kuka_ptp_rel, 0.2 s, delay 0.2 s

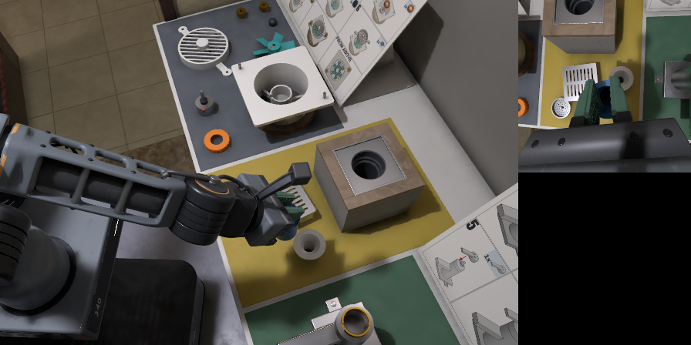R joints -1 8 116 -130 -26 -72, 546 70 181, 58 35 -74, 53 -85 1, 17. Torso joints 430. Camera 548 -225 816, -7 50 -87, 100 5 -5

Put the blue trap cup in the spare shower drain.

PTP_REL {A1 -2.86, A2 6.15, A3 -9.48, A4 -3.68, A5 -2.20, A6 5.05}
GRIP(19.7)
